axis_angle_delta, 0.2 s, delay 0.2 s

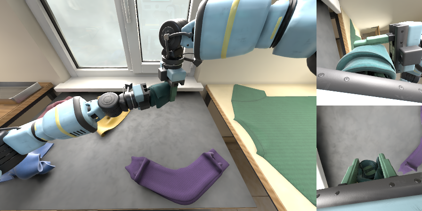R 592 -47 344, 0 0 -100, -95 -33 0, 46. L 588 -29 361, 33 -94 5, -37 -8 93, 8. Base. Head 0 43. Camera 242 0 609, 73 0 -68, 0 -100 0

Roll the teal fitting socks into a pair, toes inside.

right position: 0.0 0.0 0.0; rotation: -0.92 0.39 -0.09 0.1; gripper: 4.5
left position: -0.1 0.5 -0.1; rotation: -0.19 0.11 0.98 0.2; gripper: 0.9
base: 0.0 0.0 0.0
